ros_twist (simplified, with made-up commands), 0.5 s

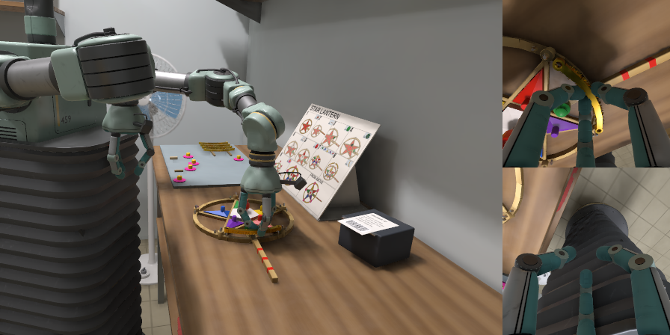R 267 -62 149, 0 0 -100, -89 -46 0, 31, tips 0 -24 147, 20 12 146, -21 12 146. L 579 -27 33, 4 -10 -99, 48 -87 11, 6, tips 0 15 146, 7 -6 144, -7 -6 143. Base. Camera 698 -838 418, -17 94 -28, 98 19 6

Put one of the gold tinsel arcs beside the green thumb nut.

right_twist: {linear: {x: 0.000, y: 0.000, z: 0.000}, angular: {x: 0.00, y: 0.00, z: 0.00}}
right_gripper: {position: 0.031}
right_thumb: {thumb_x: 0.000, thumb_y: 0.000, thumb_z: 0.000}
right_index: {index_x: 0.000, index_y: 0.000, index_z: 0.000}
right_middle: {middle_x: 0.000, middle_y: 0.000, middle_z: 0.000}
left_twist: {linear: {x: 0.000, y: 0.000, z: -0.020}, angular: {x: 0.00, y: 0.00, z: 0.00}}
left_gripper: {position: 0.000}
left_thumb: {thumb_x: 0.000, thumb_y: 0.000, thumb_z: 0.000}
left_index: {index_x: 0.000, index_y: 0.000, index_z: 0.000}
left_middle: {middle_x: 0.000, middle_y: 0.000, middle_z: 0.000}
cmd_vel: {linear: {x: 0.000, y: 0.000}, angular: {z: 0.000}}
